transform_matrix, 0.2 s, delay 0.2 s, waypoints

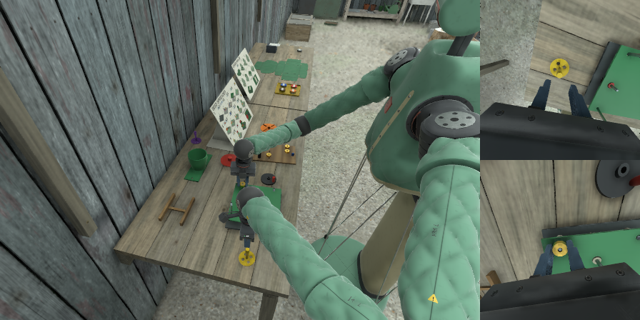R 662 69 64, 0 0 -100, -98 -19 0, 26. L 565 396 140, 0 -1 -100, 9 -100 1, 36. Base. Camera 484 890 944, 17 -73 -66, -97 -24 2
right matrix: 0.187 -0.982 0.003 0.662 -0.982 -0.187 -0.004 0.069 0.004 -0.002 -1.000 0.064; gripper: 0.026
left matrix: 0.996 0.093 0.002 0.565 0.093 -0.996 -0.006 0.396 0.001 0.007 -1.000 0.140; gripper: 0.036
base: 0.000 0.000 0.000

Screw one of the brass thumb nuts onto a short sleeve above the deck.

right matrix: 0.134 -0.991 0.002 0.662 -0.991 -0.134 -0.004 0.070 0.005 -0.001 -1.000 0.062; gripper: 0.000
left matrix: 0.995 0.095 0.008 0.566 0.095 -0.995 -0.008 0.396 0.007 0.009 -1.000 0.140
base: 0.000 0.000 -0.001
